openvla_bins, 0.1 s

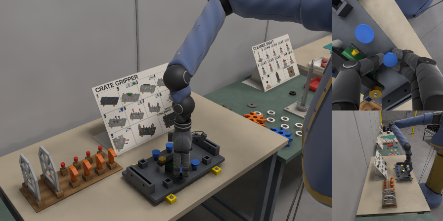R 55 219 1317, -1 90 44, -5 44 -90, 12, tips 0 -16 175, 15 19 177, -15 17 177. Base. Camera 919, 1 -86 -50

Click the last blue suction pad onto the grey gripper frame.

128 128 128 128 128 128 0 128 128 128 128 128 128 128 128 128 128 128 128
